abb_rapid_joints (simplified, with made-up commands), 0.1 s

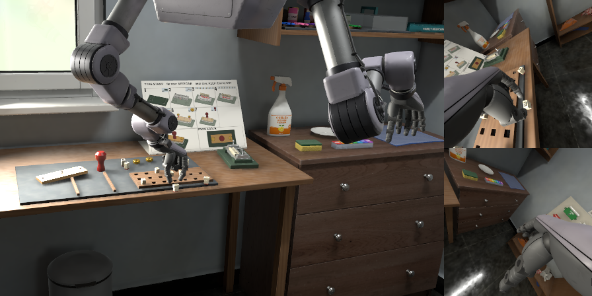R joints -19 28 129 16 -71 18, 384 -348 1072, 0 0 -100, 100 0 0, 96, tips 15 -12 123, 26 105 124, 5 106 125, -16 106 122, -40 102 103. L joints -48 -2 107 8 -22 -14, 150 249 847, 0 0 -100, -100 9 0, 12, tips 15 -27 124, 22 -65 126, 5 -43 74, -11 -40 66, -27 -38 59. Torso joints 668. Base. Camera -994 -750 1413, 78 56 -29, 60 -80 6
T_ROB_R: MoveAbsJ [-18.7,28.0,129.4,16.2,-71.3,18.3], v10, fine, tool0;
T_ROB_R: g_MoveTo 96.0;
T_ROB_R: Set_thumb [15.0,-12.1,123.1];
T_ROB_R: Set_index [25.9,105.4,124.4];
T_ROB_R: Set_middle [5.0,106.3,125.3];
T_ROB_R: Set_ring [-16.1,106.2,121.7];
T_ROB_R: Set_little [-39.7,102.0,103.2];
T_ROB_L: MoveAbsJ [-47.9,-2.2,106.6,8.0,-22.0,-14.0], v10, fine, tool0;
T_ROB_L: g_MoveTo 12.0;
T_ROB_L: Set_thumb [15.3,-27.5,123.9];
T_ROB_L: Set_index [22.1,-65.5,125.7];
T_ROB_L: Set_middle [5.0,-43.4,74.1];
T_ROB_L: Set_ring [-11.3,-40.0,66.1];
T_ROB_L: Set_little [-27.1,-37.8,59.3];
Set_torso [668.2];
Set_base [0.0,0.0,0.0];

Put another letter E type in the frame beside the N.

T_ROB_R: Set_thumb [15.0,-12.0,123.1];
T_ROB_L: MoveAbsJ [-46.0,-2.5,103.1,6.8,-20.3,-12.5], v150, fine, tool0;
T_ROB_L: Set_thumb [15.3,-27.3,123.9];
T_ROB_L: Set_index [21.8,-66.2,125.7];
T_ROB_L: Set_middle [5.0,-43.8,73.8];
T_ROB_L: Set_ring [-11.5,-40.0,66.2];
T_ROB_L: Set_little [-27.1,-37.7,59.4];
